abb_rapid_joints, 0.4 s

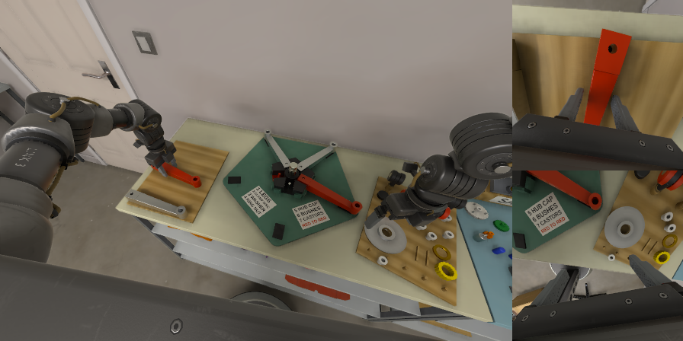R joints -62 139 40 131 -53 -3 155, 400 -311 204, 0 0 -100, 26 -97 0, 110. L joints 82 36 -124 54 -54 16 8, 591 467 41, 0 0 -100, 96 -29 0, 51. Torso joints 843. Base. Head 9 52. Camera 124 12 712, 61 10 -79, 16 -99 0
T_ROB_R: MoveAbsJ [-61.7,139.3,40.0,131.1,-53.3,-2.6,155.2], vmax, fine, tool0;
T_ROB_R: g_MoveTo 110.0;
T_ROB_L: MoveAbsJ [82.2,36.5,-124.1,54.1,-53.9,16.1,7.7], vmax, fine, tool0;
T_ROB_L: g_MoveTo 50.7;
Set_torso [842.7];
Set_base [0.0,0.0,0.0];
Set_head [9.2,51.9];

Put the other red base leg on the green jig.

T_ROB_R: MoveAbsJ [-61.7,139.4,40.0,131.0,-53.3,-2.5,155.2], vmax, fine, tool0;
T_ROB_L: MoveAbsJ [79.5,35.1,-124.1,50.7,-52.0,16.7,6.9], vmax, fine, tool0;
